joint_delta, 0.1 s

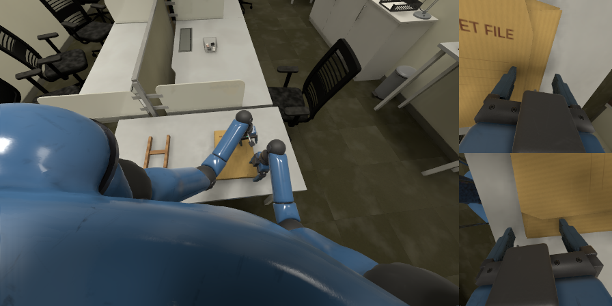R joints -23 8 96 17 -107 -88, 416 -1 42, -17 24 -96, 89 44 -4, 94. L joints -12 20 82 8 -94 38, 572 78 51, 11 -17 -98, 41 -89 20, 76. Torso joints 652. Base. Camera 89 21 808, 44 16 -88, 34 -94 0

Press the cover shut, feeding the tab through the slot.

R500503488501498499501 L501502494501504499500 B500500500
